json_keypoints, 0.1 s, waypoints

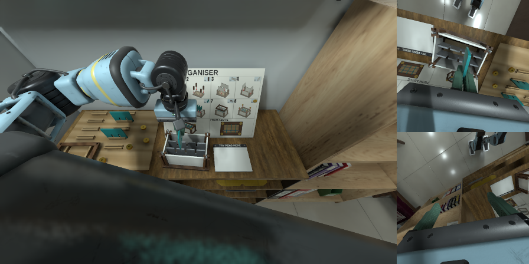R 290 -321 359, 0 0 -100, 0 100 0, 110. L 394 149 173, 0 0 -100, -24 97 0, 4. Base. Head 15 53. Camera 141 19 542, 58 15 -80, 26 -97 0
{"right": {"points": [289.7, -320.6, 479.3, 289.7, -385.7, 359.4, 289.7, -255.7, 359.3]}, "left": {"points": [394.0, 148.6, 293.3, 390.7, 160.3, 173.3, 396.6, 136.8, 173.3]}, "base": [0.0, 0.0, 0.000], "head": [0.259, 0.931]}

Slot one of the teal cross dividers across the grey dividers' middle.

{"right": {"points": [289.6, -320.6, 479.3, 289.7, -385.5, 359.3, 289.7, -255.5, 359.4]}, "left": {"points": [394.9, 136.7, 276.3, 392.4, 146.2, 156.3, 397.0, 126.6, 156.3]}, "base": [0.3, 1.3, 0.001], "head": [0.250, 0.931]}
